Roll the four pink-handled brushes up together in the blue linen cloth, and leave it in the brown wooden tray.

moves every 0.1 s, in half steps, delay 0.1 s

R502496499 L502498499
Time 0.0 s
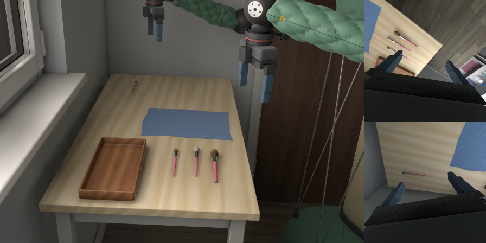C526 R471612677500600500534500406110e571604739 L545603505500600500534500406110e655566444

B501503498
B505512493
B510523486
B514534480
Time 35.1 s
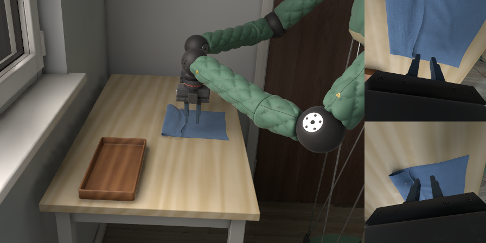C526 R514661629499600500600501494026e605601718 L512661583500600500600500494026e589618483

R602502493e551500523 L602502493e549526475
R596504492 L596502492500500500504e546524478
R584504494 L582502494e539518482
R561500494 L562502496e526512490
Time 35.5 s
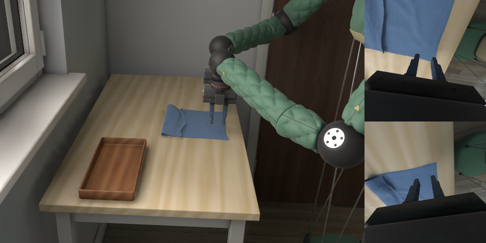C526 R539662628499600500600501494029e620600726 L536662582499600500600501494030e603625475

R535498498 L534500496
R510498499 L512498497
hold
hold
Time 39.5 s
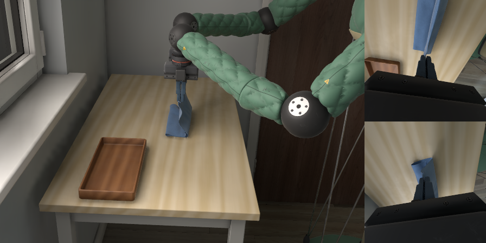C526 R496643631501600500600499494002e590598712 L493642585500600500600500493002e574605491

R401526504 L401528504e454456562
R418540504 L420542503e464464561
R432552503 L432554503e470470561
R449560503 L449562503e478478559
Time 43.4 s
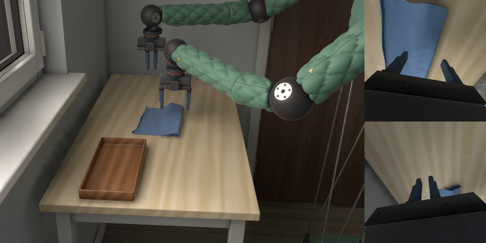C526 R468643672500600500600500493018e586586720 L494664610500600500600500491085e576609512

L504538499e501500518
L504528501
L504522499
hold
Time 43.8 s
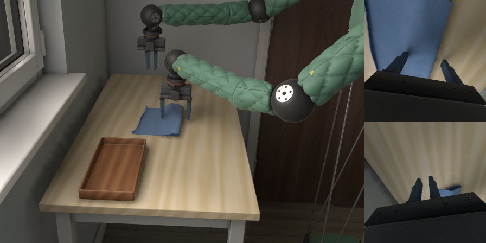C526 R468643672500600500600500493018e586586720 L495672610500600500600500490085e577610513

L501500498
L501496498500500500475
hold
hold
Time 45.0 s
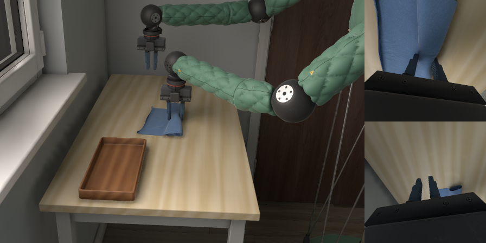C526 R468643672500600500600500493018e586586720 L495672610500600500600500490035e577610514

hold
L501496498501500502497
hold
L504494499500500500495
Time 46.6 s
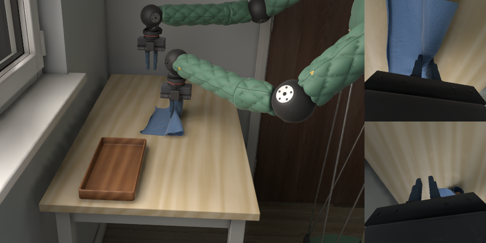C526 R468643672500600500600500493018e586586720 L495670610500600500600500490014e577610513

L502496499500500500493
hold
hold
hold
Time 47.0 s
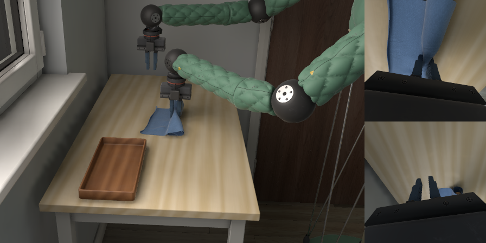C526 R468643672500600500600500493018e586586720 L494670610500600500600500490014e577610513

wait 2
L504468499
L503436497
L500414494e475474499
L499400488e469468495
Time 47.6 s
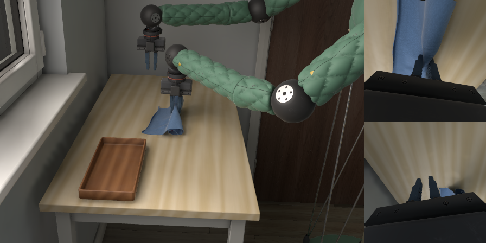C526 R468643672500600500600500493018e586586720 L495661610499600500600501490014e575608511

L493402471e472470483
L487416450501500502500e477476471
L479440429499498504500e485482456
L474458414500498506500e490486445
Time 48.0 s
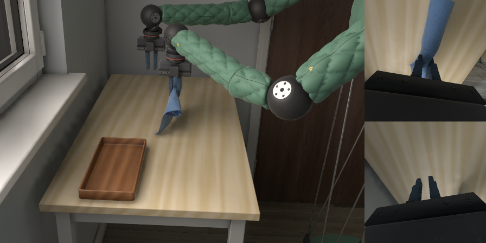C526 R468643672500600500600500493018e586586720 L492642602498600500600502491014e572604501

L472480406502498506500e499492440
L470490400500498508500e503494439
L471496402500498508500e505492440
L472496400500498506500e505490440
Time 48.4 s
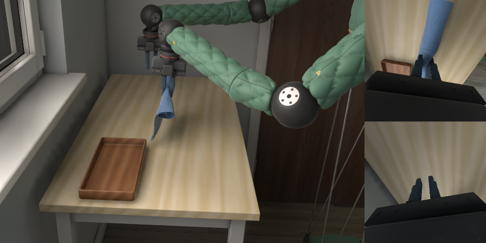C526 R468643672500600500600500493018e586586720 L485639582493600500599507492014e573603485

L472496400500496506500e506490444
L470496400500498508500e507490446
L470496400500498508500e509490447
L472496404500498506500e509488452
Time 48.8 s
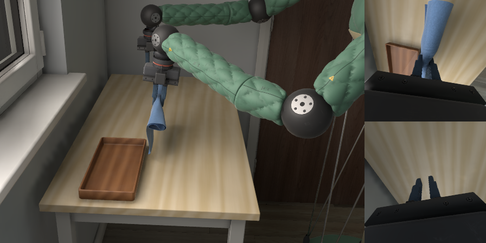C526 R468643672500600500600500493018e586586720 L478639560488599501599512494014e577602470

L473496404500498506500e507486452
L470494400500498508500e509486452
L473496404500498508500e510486457
L475496409502498506500e508486462
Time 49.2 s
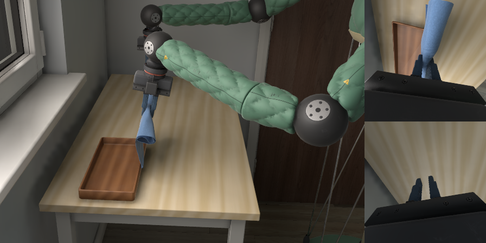C526 R468643672500600500600500493018e586586720 L472639539482598500598518495014e580599458

L480496425502498506500e504488472
L483496444
L493496469499498502500
L499496490
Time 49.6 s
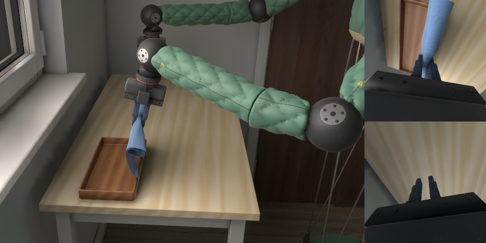C526 R468643672500600500600500493018e586586720 L467638524479598501598521497014e582598451

hold
hold
hold
hold
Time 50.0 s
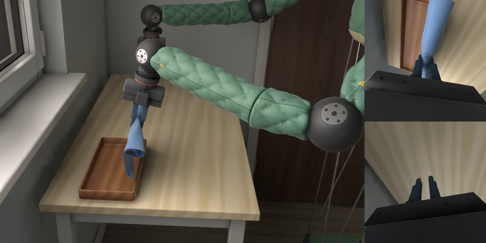C526 R468643672500600500600500493018e586586720 L467638524479598500598521497014e582598451

hold
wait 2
L496520499502500506500
L485544498501500510500
L475552499500500515500
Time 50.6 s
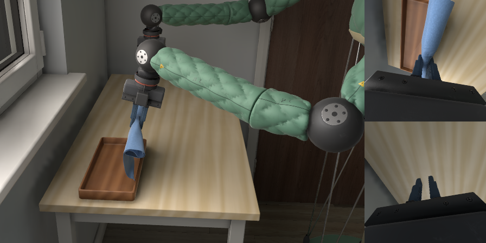C526 R468643672500600500600500493018e586586720 L466642524477597501597523497014e584600452

L465544500501500516500
L460542499501500518500e491506526
L456538499500500521500
L454534499501500523500
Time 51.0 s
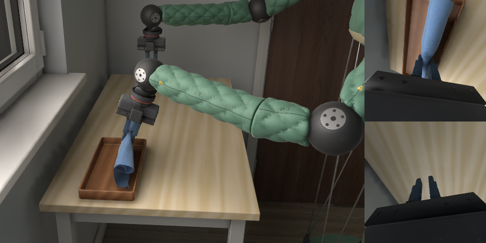C526 R468643672500600500600500493018e586586720 L459652524467595501594533497014e584602455

L456530500502500522500
L461528501501500523500
L463528501501500523500
L482524497502500527500
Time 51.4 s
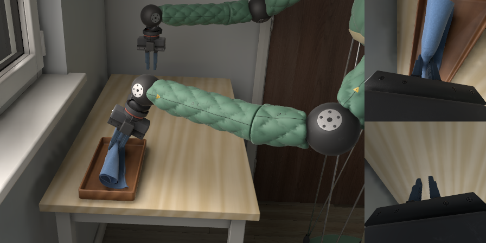C526 R468643672500600500600500493018e586586720 L449660525453588501588548497014e584604459

L503520497500500529500e527524498
R503494497 L518516499501500525500
L522508498502500520500
L525506499501500516500
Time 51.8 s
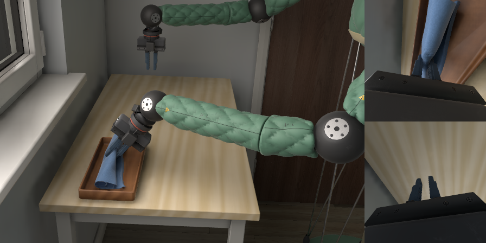C526 R468643672500600500600500493018e586586720 L448665524435576502576565498014e593611457

L522504498500500515500
L514500498
hold
hold
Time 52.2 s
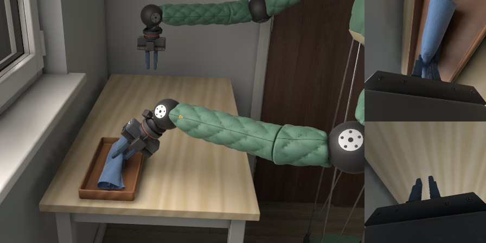C526 R468643672500600500600500493018e586586720 L451666524429571502571571498014e597614456

hold
hold
hold
hold
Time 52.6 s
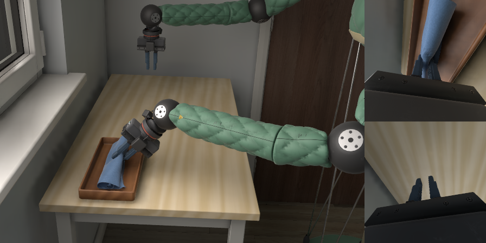C526 R468643672500600500600500493018e586586720 L451666524430571502571570498014e597614456

hold
L500496500501500502510
L500494500501500502524
L498492499500500500500
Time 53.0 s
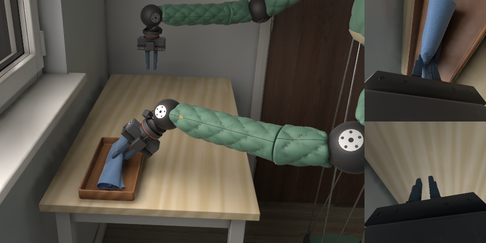C526 R468643672500600500600500493018e586586720 L451666524429571502571571498014e597614456

L493488498
L493488498
L499488498
L522472498e497492490
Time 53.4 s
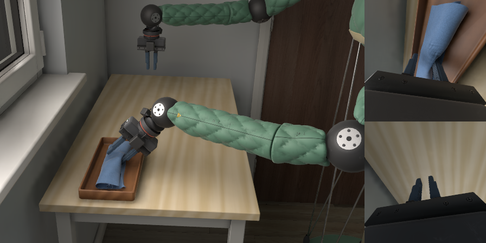C526 R468643672500600500600500493018e586586720 L449665524429571502571571498038e596613456

L543448498500500500511e509492474
L549422498e511490467
L543404498500500500525e504486470
L535394498e495480475
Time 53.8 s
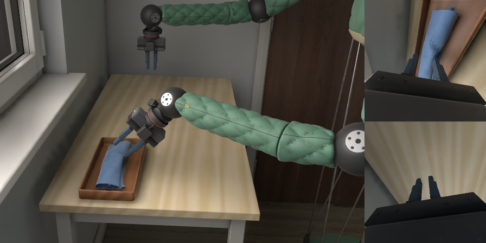C526 R468643672500600500600500493018e586586720 L458652524429571502571571498059e600611448

L527396498500500500507e487476479
L519412501e483478486
L514430498
L510460499
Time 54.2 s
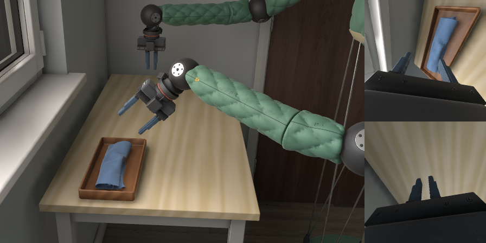C526 R468643672500600500600500493018e586586720 L462634524429571502571571498070e599607443

hold
hold
hold
hold
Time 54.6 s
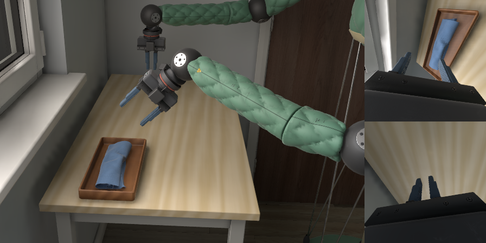C526 R468643672500600500600500493018e586586720 L463629524429571502571571498070e599606442

hold
L502498499
hold
L501498498
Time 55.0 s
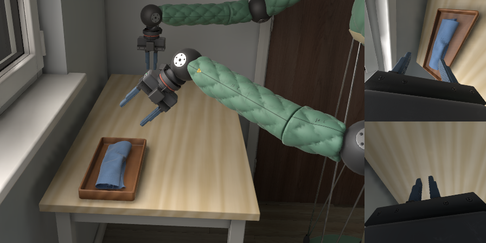C526 R468643672500600500600500493018e586586720 L463629524429571502571571498070e599607442

hold
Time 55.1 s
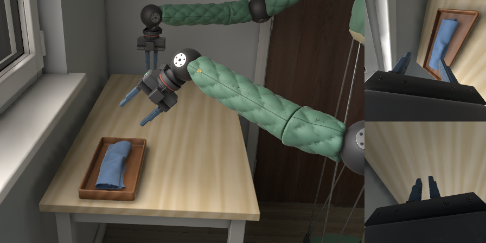C526 R468643672500600500600500493018e586586720 L463629524429571502571571498070e599607442

hold
hold
hold
hold
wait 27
done
